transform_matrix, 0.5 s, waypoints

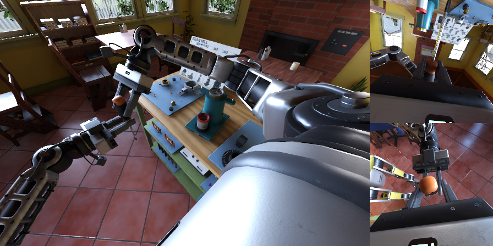R 459 -119 1070, -12 66 -74, 98 17 0, 47. L 459 -124 1023, 8 -100 -4, 100 8 -1, 27. Base. Head -42 47. Camera 99 -53 1341, 51 -46 -73, -67 -74 0
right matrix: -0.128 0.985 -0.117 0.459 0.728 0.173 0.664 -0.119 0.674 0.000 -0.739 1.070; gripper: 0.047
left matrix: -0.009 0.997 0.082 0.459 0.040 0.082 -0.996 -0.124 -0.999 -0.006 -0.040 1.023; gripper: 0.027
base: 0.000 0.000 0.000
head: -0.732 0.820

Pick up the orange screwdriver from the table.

right matrix: -0.172 0.985 -0.008 0.460 0.984 0.172 0.049 -0.120 0.049 0.001 -0.999 1.069
left matrix: -0.009 0.997 0.082 0.459 0.040 0.083 -0.996 -0.124 -0.999 -0.006 -0.040 1.023; gripper: 0.014
